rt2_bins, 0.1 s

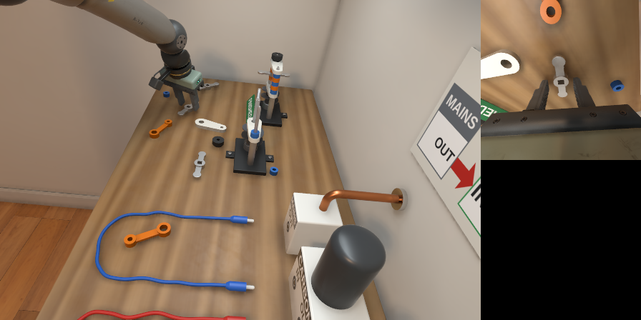R 781 171 24, 30 7 -95, -23 97 0, 42. Base. Camera 252 -438 493, 62 45 -64, 66 -75 10

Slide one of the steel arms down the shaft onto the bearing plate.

0 128 128 126 129 128 129 158 128 128 128
